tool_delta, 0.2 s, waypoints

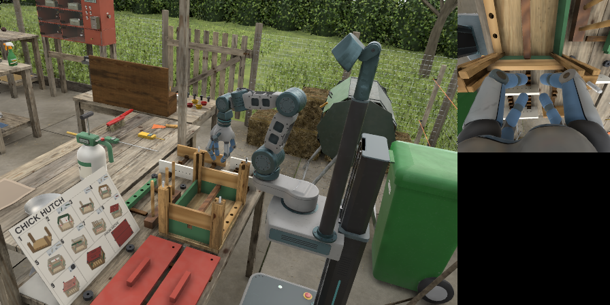R 17 727 1392, -3 100 4, -43 -5 90, 40, tips 0 -30 158, 30 0 158, 0 29 157, -30 0 158. Base. Camera 950, 4 45 89, 100 -8 0

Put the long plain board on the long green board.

R479612506504498500501t500500500i500500500m500501500r500500500 B501500500
